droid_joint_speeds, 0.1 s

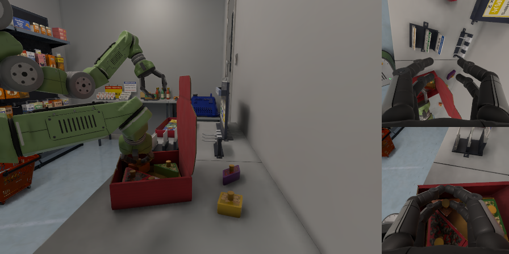R joints -32 -7 61 40 68 -84 48, 451 224 833, -3 75 -66, 100 3 -1, 0, tips 18 -7 146, 18 6 146, -18 14 147, -18 -13 147. L joints 48 20 47 66 100 -156 -143, 524 505 1028, 50 -19 -85, 87 3 50, 46, tips 18 31 146, 18 -31 146, -18 -31 146, -18 31 146. Torso joints 668. Base. Camera 518 -447 1083, 16 96 -23, 99 -16 1

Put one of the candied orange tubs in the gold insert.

[0.00, 0.04, -0.10, -0.03, -0.01, 0.08, -0.10, 1.00, 0.000, 0.000, 0.000, 0.000, 0.000, 0.000, 0.000, 0.000, 0.000, 0.000, 0.000, 0.000, 0.00, 0.00, 0.00, 0.00, 0.00, 0.00, 0.00, 0.64, 0.000, 0.000, 0.000, 0.000, 0.000, 0.000, 0.000, 0.000, 0.000, 0.000, 0.000, 0.000, 0.000, 0.000, 0.000, 0.00]
